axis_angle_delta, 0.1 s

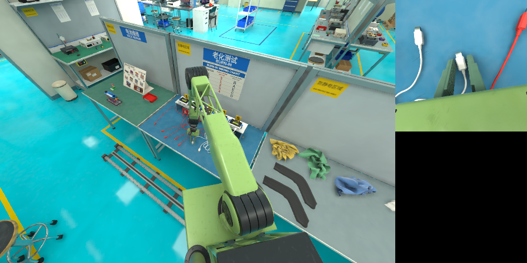R 718 110 4, -47 16 -87, 32 95 0, 26. Base. Head -10 52. Camera 14 182 1088, 61 -11 -79, -17 -99 0

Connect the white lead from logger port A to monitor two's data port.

position: 0.0 0.0 0.0; gripper: 0.1
base: 0.0 0.0 0.0
